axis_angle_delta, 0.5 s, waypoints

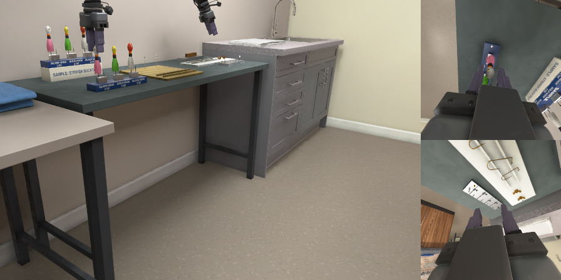R 261 -448 1002, -26 -31 -91, 77 -64 0, 45. L 322 457 971, 0 0 -100, 99 -15 0, 32. Base. Camera -564 1430 1099, 37 -86 -35, -91 -41 3

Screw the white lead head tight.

right position: 0.0 0.0 0.0; rotation: -0.16 0.24 0.96 0.1
left position: 0.1 0.0 4.4; gripper: 7.0
base: 0.0 0.0 0.0
